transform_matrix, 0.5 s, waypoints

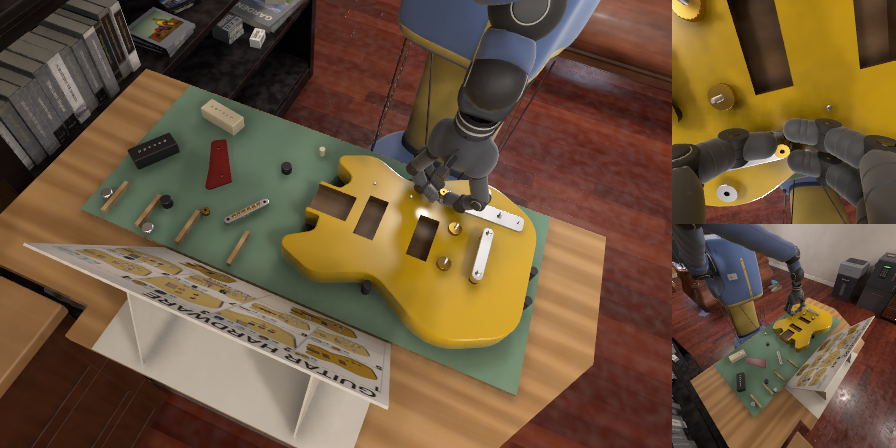R 631 174 63, 0 0 -100, -10 -99 0, 6, tips 0 -17 159, 15 9 160, -15 14 160. Base. Camera 1154 244 716, -47 -24 -85, -56 82 8
matrix: 0.995 -0.100 -0.002 0.631 -0.100 -0.995 -0.003 0.174 -0.002 0.003 -1.000 0.063; gripper: 0.006; thumb: 0.000 -0.017 0.159; index: 0.015 0.009 0.160; middle: -0.015 0.014 0.160
base: 0.000 0.000 0.000

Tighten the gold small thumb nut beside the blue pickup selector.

matrix: 0.682 -0.732 -0.001 0.628 -0.732 -0.682 -0.002 0.170 0.001 0.002 -1.000 0.063; gripper: 0.000; thumb: 0.000 -0.008 0.155; index: 0.015 0.006 0.157; middle: -0.015 0.006 0.157
